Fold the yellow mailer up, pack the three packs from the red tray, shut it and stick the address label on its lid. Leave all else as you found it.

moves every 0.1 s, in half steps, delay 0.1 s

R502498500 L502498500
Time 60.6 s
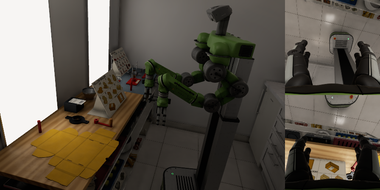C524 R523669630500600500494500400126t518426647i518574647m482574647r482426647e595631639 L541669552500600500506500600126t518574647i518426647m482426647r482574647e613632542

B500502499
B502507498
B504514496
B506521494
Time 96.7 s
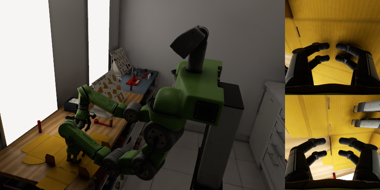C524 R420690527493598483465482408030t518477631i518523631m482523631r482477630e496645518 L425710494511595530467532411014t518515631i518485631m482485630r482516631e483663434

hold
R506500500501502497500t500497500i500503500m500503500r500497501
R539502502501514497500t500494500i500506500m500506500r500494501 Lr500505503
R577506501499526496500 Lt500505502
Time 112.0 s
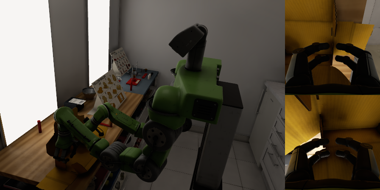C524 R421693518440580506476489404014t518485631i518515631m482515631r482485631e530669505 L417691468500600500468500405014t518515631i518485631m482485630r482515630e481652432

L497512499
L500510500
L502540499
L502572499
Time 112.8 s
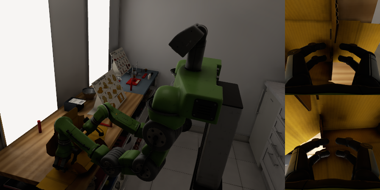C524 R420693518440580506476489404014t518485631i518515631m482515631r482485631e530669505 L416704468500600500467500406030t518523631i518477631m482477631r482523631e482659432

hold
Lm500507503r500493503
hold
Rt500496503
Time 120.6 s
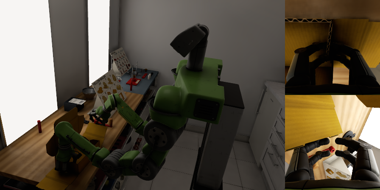C524 R436687555449580532420442518012t518486631i518514631m482514631r482486631e530674511 L416711469499600501467501406000t517496635i518484636m482494634r482507635e482662431

R474468435477500508500 Lt500480485
R472476431477500508500
R472484429477500508500
R473494433477500508500
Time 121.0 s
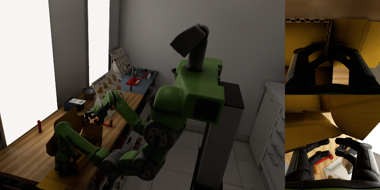C524 R430680539444581518424441527012t518486631i518514631m482514631r482486631e526672510 L415711468499600501466501406000t517494635i518482635m482493634r482507634e482662431

R477516440480500505500
R481536451486498503500
R485546461
R486548467t500499500
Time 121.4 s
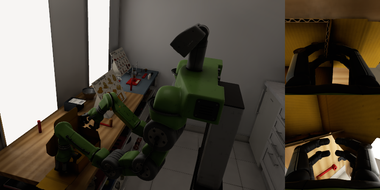C524 R426683527441580509426442534011t518487630i518514631m482514631r482486631e527673508 L415711468499600501466501406000t517494635i518482635m482493634r482507634e482662431

R489548474
R491548486t501497501
R494548496504500499500
R496546501506500500500t500496502
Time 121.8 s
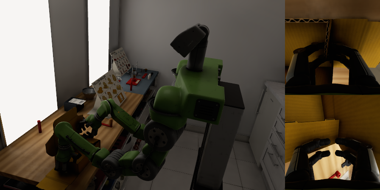C524 R424691522441580508426442534010t519488629i518514631m482514631r482486630e529675506 L415711468499600502466501406000t517494635i518482635m482494634r482507634e482662431

R498552501503502503500
R498560501498502507500t500495503r500496502
R498554501494502508500r500497502
R498548501494502506500t500495503r500496502
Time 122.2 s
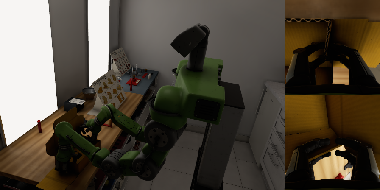C524 R425697522440579509427440533011t519487629i518514631m482514631r482488629e532677506 L416711468499600502466501406000t517493635i518481635m482494634r482507634e482662431

R497540499
R497534499503500501500
R497524497t500499501r500495503
Rt499500500
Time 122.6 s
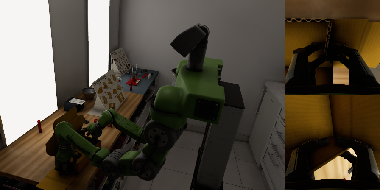C524 R424704522438578508428440535015t519483632i518514631m482514631r482488630e535679505 L416711468499600502466501406000t517493635i518481635m482494634r482507634e482662431

R497510499t500501500r500495503
Rt500502499r500495502
Rr500495502
R498506505502500499500t500502499r500495502 L504538494
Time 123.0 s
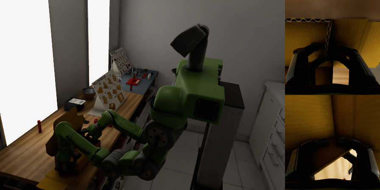C524 R424705522438578508428439534014t519484632i518514631m482514631r482487631e535679505 L416711468499600502466501406000t517493635i518481635m482494634r482507634e482662431

R499502515506500498500 L503544490
R500498523508500499500t500502499r500495501 L502548489
R501496527510500499500r500500499 L504548486
R500496525511500496500r500503498 L504548486
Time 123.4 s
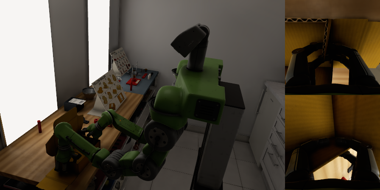C524 R425704524439578511428439532012t519485631i518514631m482514631r482482632e535679505 L415711468499600502466502406000t517491634i518479634m482493633r482507634e482662431

R500494525513498495500 L504546486t502502500
R500492525511498496500 L504546486t504505499
R501492523509498497500 Lt504508500
R500494519506498498500r500501500 Lt503504498
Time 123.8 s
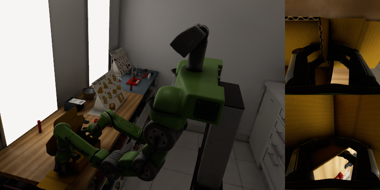C524 R425704526441579519426438526012t519486631i518513631m482514631r482485631e534678505 L415711467499600503467502406000t520497633i518484633m482493634r482506633e482662431

Rt500502500i500501500 Lt501497495
Lt499489492
R499494517
Rt499502499
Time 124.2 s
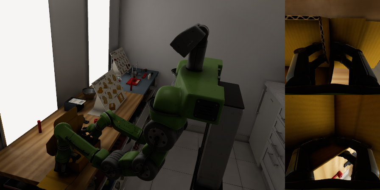C524 R425704526442579521426438526012t519486631i518514631m482514631r482486631e534678505 L415712468499600502467502406000t520498632i518484633m482493633r482506633e482662431

Lt497490500
R499496517501496502500 L507542489t498491499i500510500m500507498r500493498
R498498513510496503500i500501500 L509540497495498498500t500498499i500504500m500502499r500498499
R494502508516496505500i500501499 L510538505495496498500t501503499i500502500m500500499r500500499
R494504502522494507500i500501499 L510536505t501504499i500501500m500499500r500501500
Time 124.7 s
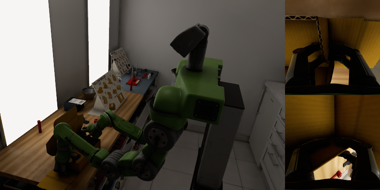C524 R425703527441577524426436523012t518486631i518514631m482514631r482486631e535679504 L415712468499600502468501405000t519496632i518483632m482492633r482507633e482662431

R495508498523494507500t500501499 Lt501503500i500499501m500498501r500501501
R498518501522496501500 Lt500503501i500497502m500497502r500502502
R499528504518498496500i500499501 Lt500510501i500493502m500493501r500506501
R500538506511500496500t500499501 Lt499519501i500487501m500487500r500511500
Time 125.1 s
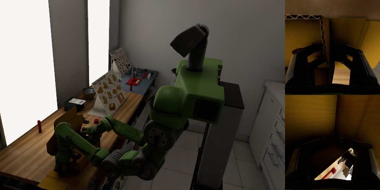C524 R424704526438571533427432511010t518488629i518515630m482514631r482486631e537679503 L415712468498600501469500405000t520500630i518484630m482493631r482509631e482662431

R500546506t500498502 Lt499525501i500480501m500480500r500518500
R500550506t501497502 Lt499529503i500476502m500478501r500521501
R501556508t501496502 L504526499t499524503i500478502m500481501r500519502
R499556509t501496501 L503526501t500518502i500482502m500486501r500514501
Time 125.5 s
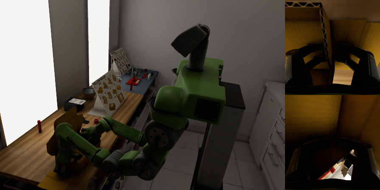C524 R425705526441574533424435510010t518488630i518514631m482514631r482486631e535679503 L416713468499600501469500405036t518524628i518471628m482476629r482523629e482662432

R499556509 L501524502r500509501
L501524504t500503503i500504503m500500502r500500502
R501552508503506509500 L499522504t500491503i500509503m500504502r500498502
R499538504494506513500 Lt500494502r500497502
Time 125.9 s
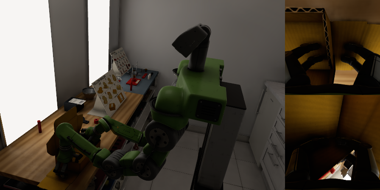C524 R424705526441574533424436508013t519485631i518514631m482514631r482486631e534679503 L416713469499600501469500405055t518534628i518463628m482469629r482530629e482662432

R497522499487504517500 Lt500494501m500504500r500496501
R495504498484504520500t499500500 Lt500496501m500505500r500496501
R494492494486502520500t499501500 Li500504501r500496501
R493492492489502518500 Li500504501m500504501r500496501
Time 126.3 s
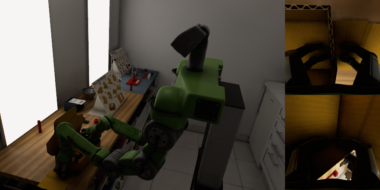C524 R424705525439575524427434518013t519485631i518514631m482514631r482486631e536679504 L416712470499600501469500405039t518527629i518471629m482474629r482527629e482662432

R492502490494502513500t500501500
R495518491 Lt500498501i500504501
R497530492499502504500
R498532494 Lt500501501m500502500r500498500
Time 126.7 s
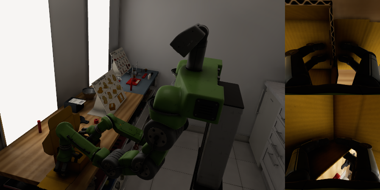C524 R423704524434573521431431522012t518486631i518514631m482514631r482486631e537680504 L416712470499600500469500405034t518525629i518475629m482477629r482524629e482662432

Lt500494498i500512496m500513495r500487495
Rm500500499 Lt500488495i500520491m500521490r500479490
Lt500487496i500520492m500519491r500480491
L502512499499498498500t500493501i500509499m500505499r500494499
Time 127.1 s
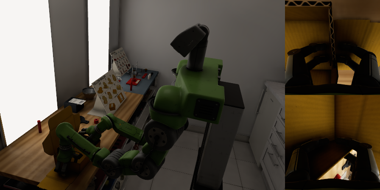C524 R423705524436574520429433522012t518486631i518514631m482514631r482487630e537679504 L416713469499600500469500405019t518520626i518484625m482487625r482514625e482662432

Rm500499500r500498501 L503494503502496499500t500498504i500499505m500500504r500500504
L502474506502494499500t500502505i500493507m500498505r500503505
Rr500497501 L501442504t500500503i500496504m500500503r500500503
L498418501500498500500m500501502r500499502
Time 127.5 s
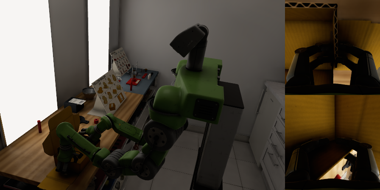C524 R423705523436574519429433522012t518486631i518514631m482514630r482487630e537679504 L417712470500600500471500404006t518514628i518491626m482491626r482509627e482662432

L500408500t500506501i500491502m500489502r500509502
L500414494502496499500t500499501i500500502m500500502r500499501
Re522510497 L507444470509484495500t500507501i500491502m500489501r500510501e504468480
Rr500498500e522512497 L511476446516470490500t500503501i500495501m500494501r500506501e515482457
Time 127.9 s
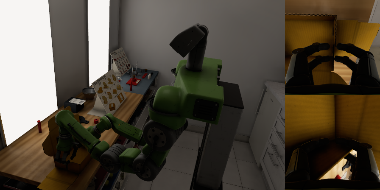C524 R423705523436575520429433523012t518486631i518514631m482514630r482486631e536679504 L417693469499600502474501404014t518516630i518486630m482487630r482513629e481653431

L514492436517466488500t500507501i500492501m500490501r500510501e517494452
Re525506498 L509494459512478492500e512498468
L504498486
Li500498500
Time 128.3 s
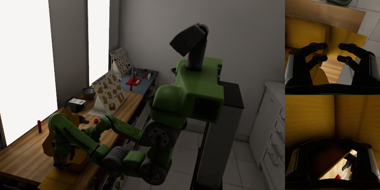C524 R423705523436575520429433523012t518486631i518514631m482514630r482485631e536679504 L419690459504599512492513401028t518522631i518478631m482478631r482522630e484653425

hold
R501500502500500500500 L501500502500500500500
hold
hold
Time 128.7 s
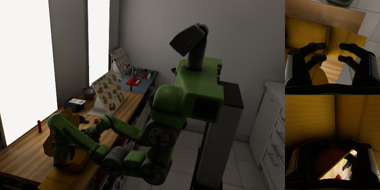C524 R423705523439577519427436524012t518486631i518514631m482514630r482485631e534679504 L419691460504599512492512401030t518523631i518477631m482477631r482523631e484653425

Rr500501500
hold
R504504501502500506500 L504498494502498499500
R507514502504500511500r500501500 L506496481506492498500
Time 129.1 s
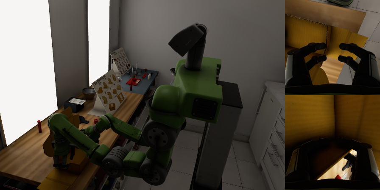C524 R423705523437576520428434523012t518486631i518514631m482514630r482485631e536679504 L419690460504599512492512401030t518523631i518477631m482477631r482523631e484653425

R509520501505502513500e525510498 L516498467505482496500e522496478
R510524499e528510497 L536502462503472497500e543500472
R508524499503500508500 L551510464502466499500e558514472
L554512465500464500500e562524472
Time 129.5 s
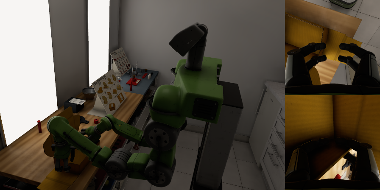C524 R423705523435573521430432523012t518486631i518514631m482514630r482486631e537680503 L424690453504599516507516402030t518523631i518477631m482477631r482523631e493654419

L543522466499458498500e557522476
L516540471499446498500
L492558475499434498500
L479566475500428500500
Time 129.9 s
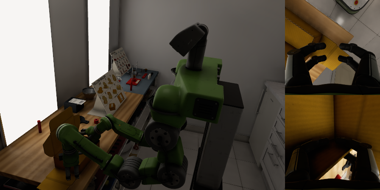C524 R423705523435574520430432523012t518486631i518514631m482514630r482486631e537680504 L431695447499599517534516407030t518523631i518477631m482477631r482523631e501658416

L482554479500436500500
L492530488500464500500
hold
hold
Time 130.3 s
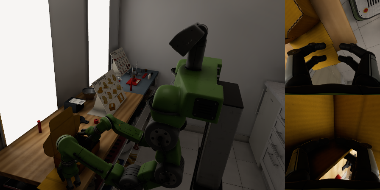C524 R423705523436574520430432523012t518486631i518514631m482514630r482486631e537680504 L427706443493599515569516429030t518523631i518477631m482477631r482523631e502666414

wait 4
L501500502
hold
hold
R508522506 L499512496500498500500
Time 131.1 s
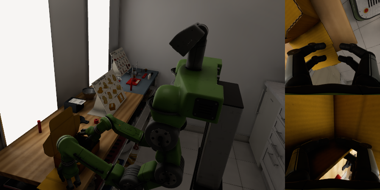C524 R423705523436574520430432523012t518486631i518514631m482514630r482486631e537680504 L427706443493599515569516429030t518523631i518477631m482477631r482523631e502666414

R509522508 L499524490
R510522509 L499528492
R508522510 L497524499
L495514504
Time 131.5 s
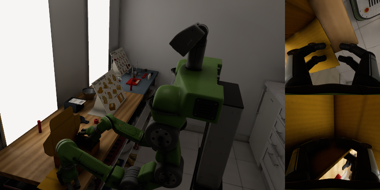C524 R423705523436574520430433523012t518486631i518514631m482514630r482486631e537680504 L427710442493599515569516430030t518523631i518477631m482477631r482523631e503668414

L493506504
L491502505
R506522504 L491500505
R505522502 L495494504
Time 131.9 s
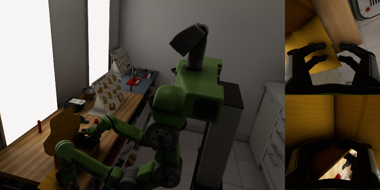C524 R423705524436574521430432523012t518486631i518514631m482514630r482486631e537680504 L425712442493599515569516430030t518523631i518477631m482477631r482523631e501668414

R504524499 L499490503
R504530499 L499482504497502503500
R504536499 L501472508496504506500
R504536501 L501456516496506506500
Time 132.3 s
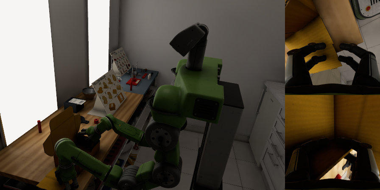C524 R423705523436574520430432523012t518486631i518514631m482514630r482486631e537680504 L424709443492599514568516429030t518523631i518477631m482477631r482523631e501668415

L502442525494508506500
R505536502 L503434535494508506500
L509436544494508506500
L512444553494510506500
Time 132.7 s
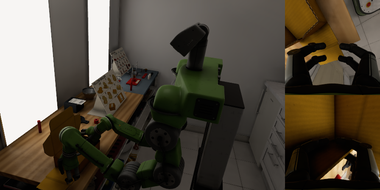C524 R423705523436574520430433522012t518486631i518514631m482514630r482486631e537680504 L425695449487599510563517424030t518523631i518477631m482477631r482523631e500663418

L516452558494510506500
L514466559494508506500
L514478559494506506500
L512490553495506504500
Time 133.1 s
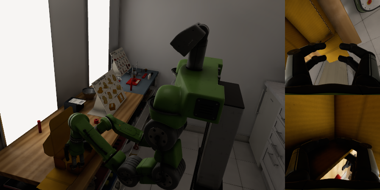C524 R423705523436574520430433522012t518486631i518514631m482514630r482486631e537680504 L428688459483598507558516420030t518523631i518477631m482477631r482523631e500660421

L509496545497506503500e499492517
L507502540497504503500e501496515
L504504530e499500511
R505528502 L496508501506494494500e493504498
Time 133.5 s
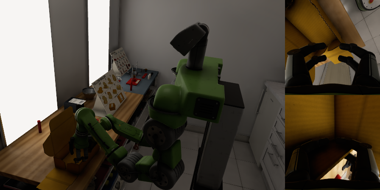C524 R423705523436574520430433522012t518486631i518514631m482514630r482486631e537679504 L431687468480598505555515418030t518523631i518477631m482477631r482523631e499658425

R505522502r500501500 L488508470514484485500e488502483
R505520502 L484508453519478481500e483500476
L489508449517478482500e489498474
L510502444511484488500
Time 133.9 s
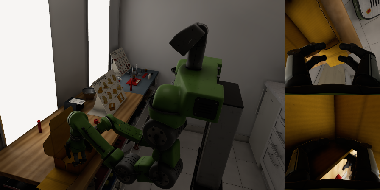C524 R423705523436574520430433523012t518486631i518514631m482514630r482486631e537679503 L428689461491599514567516428030t518523631i518477631m482477631r482523631e497659422

L529496443
L528494463
hold
Rr500499500
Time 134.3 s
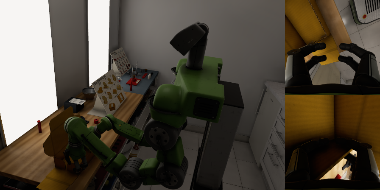C524 R423705523435574520430432523012t518486631i518514631m482514630r482487631e538679503 L433688453492598516570517430030t518523631i518477631m482477631r482523631e502659417

hold
hold
hold
Re525510498 L476504474512530504500e493498486
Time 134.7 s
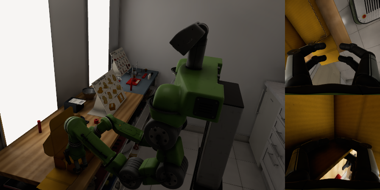C524 R423705523435574520430432523012t518486631i518514631m482514630r482486631e538679503 L432688453492599515569516430030t518523631i518477631m482477631r482523631e502659417

L453510450524562509500e478500474
L440516436531576511500e462498469
L437520439532576512500e449492469
L440532447532576512500e437488471
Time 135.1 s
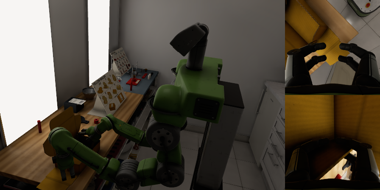C524 R423705523435574520430432523012t518486631i518514631m482514630r482486631e538680503 L423690444497594534535532412030t518523631i518477631m482477631r482523631e498659413

L443546458532576512500e427484472
L447556468530570513500e423482473
L452564476525560512500
L472574486513536508500
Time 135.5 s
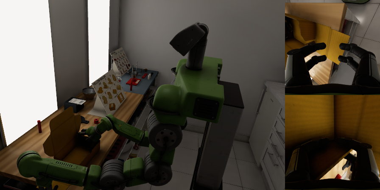C524 R423705522435574520430432523012t518486631i518514631m482514630r482486631e538680503 L412700436512585552486553416030t518523631i518477631m482477631r482523631e483655407

L490574497
R503526503r500501500e523508499 L503558509499502503500e503538503
R504530505e524508496 L507532521e509540508
R504534505e525510498 L511512532e515534512
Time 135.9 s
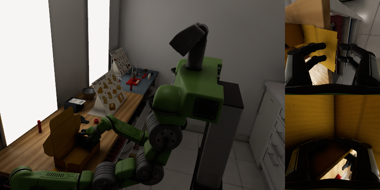C524 R423705522435574520430432523012t518486631i518514631m482514630r482486631e537680503 L410713436517583554475556421030t518523631i518477631m482477631r482523631e477659406

R504536505e527510497 L511502539e515524514
Re528510497 L509496533e512514511
L505486521e506504506
R504536505 L502468512496498501500e504496505
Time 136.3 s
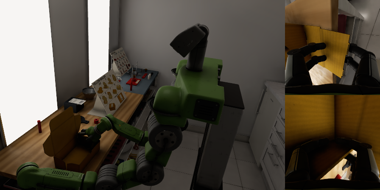C524 R423705522436574520430433522012t518486631i518514631m482514630r482486631e537680503 L412712442516583553475556421030t518523631i518477631m482477631r482523631e479662408

L501452510492498501500e503490508
L501438516486500503500
Rr500499500 L507432525484502503500
R503536503 L508430535483502506500
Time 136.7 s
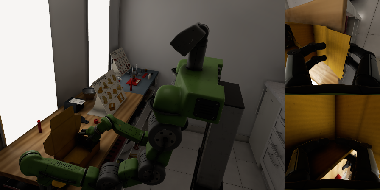C524 R423705523436574520429433522012t518486631i518514631m482514630r482487631e537679504 L413702444514587548475550417030t518523631i518477631m482477631r482523631e479661410

L511432545480500505500
L514440554480500505500
L517448562482500504500
L516460566484500503500t500499499r500499500
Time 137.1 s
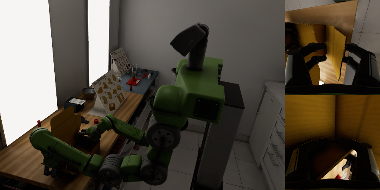C524 R423705523436574520429433522012t518486631i518514631m482514630r482486631e537679504 L416689452510593536473537411030t518523631i518477631m482477631r482524631e481656416

Re530512496 L516470566484500503500e506470536
L514482559486502503500e505476532
L512490549490502501500e503486527
L509496539r500499500e500496519
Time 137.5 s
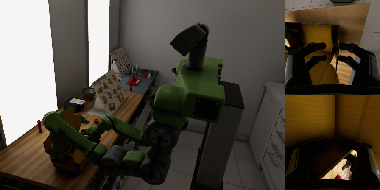C524 R423705523436574520430433522012t518486631i518514631m482514630r482486631e537679504 L419683465507596525472527408030t518523630i518477631m482477631r482523631e482650424

R503534503 L504498524498500501500e501500510
R503528503 L492504482e501500491
R503522503e528512497 L479506439e499492473
R503520503r500501500e527514497 L473488416498500501500e499466466
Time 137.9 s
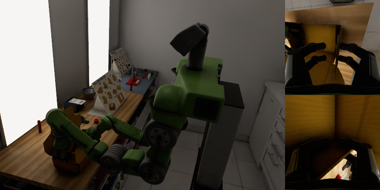C524 R423705523436574520429433523012t518486631i518514631m482514630r482486631e537679504 L418683463507597525472526408030t518523630i518477631m482477631r482523631e482649423

Re527516497 L476468417494500502500e499446471
L484466446494500502500r500501500e497456484
R503520503 Le496482495
hold
